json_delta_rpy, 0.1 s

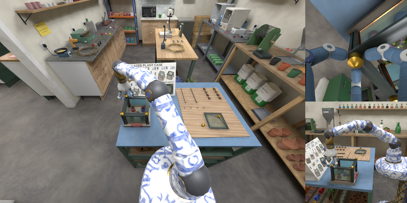R 559 348 1045, 0 0 -100, -92 -39 0, 31, tips 0 -23 133, 20 12 132, -20 12 132. Base. Head 0 49. Camera 18 151 1605, 66 0 -75, 0 -100 0

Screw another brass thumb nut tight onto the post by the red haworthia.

{"arm": {"position": {"x": 0.2, "y": 0.1, "z": 0.5}, "rotation": {"roll": 0.0, "pitch": 0.0, "yaw": -1.0}, "grip": 0.15}}
